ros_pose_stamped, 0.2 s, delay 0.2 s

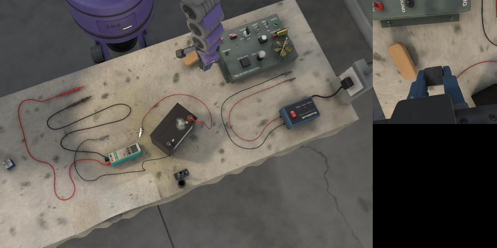R 417 268 116, 1 5 -100, 98 21 3, 28. Camera 907 9 1303, -24 11 -97, 27 96 4
pose: {position: {x: 0.4165, y: 0.2677, z: 0.1157}, orientation: {x: -0.626, y: -0.779, z: -0.024, w: 0.010}}
gripper: {position: 0.0277}

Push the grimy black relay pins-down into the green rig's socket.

pose: {position: {x: 0.4229, y: 0.3380, z: 0.1275}, orientation: {x: -0.636, y: -0.750, z: -0.120, w: 0.134}}
gripper: {position: 0.0004}
